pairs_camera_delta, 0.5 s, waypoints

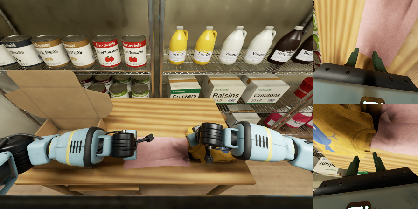R 188 164 602, 3 30 95, -94 33 -8, 40. L -107 191 582, -1 30 95, 6 95 -30, 40. Base. Head 0 44. Camera 1429, 0 -72 -69

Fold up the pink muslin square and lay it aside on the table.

R: position x=-11 y=-16 z=+8 rotation rx=-5.0 ry=+14.6 rz=+29.5 | L: position x=+4 y=+8 z=-10 rotation rx=-4.9 ry=-4.4 rz=-10.4 | base forward=+0 left=+0 turn_left=+0.0
